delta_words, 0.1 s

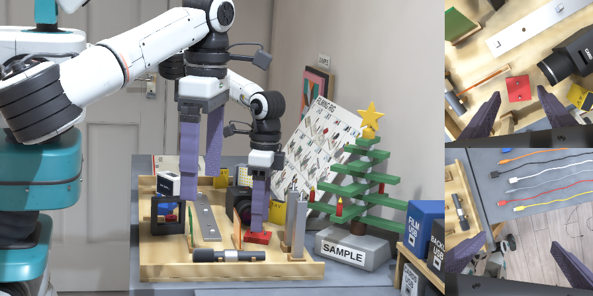R -19 283 947, 0 100 0, -24 0 -97, 128. L 107 479 1313, 0 100 0, 22 0 98, 72. Base. Camera 535, 1 24 97, 100 -5 0

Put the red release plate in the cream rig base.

R right 0 L left 1 down 8 away 1 B500500500
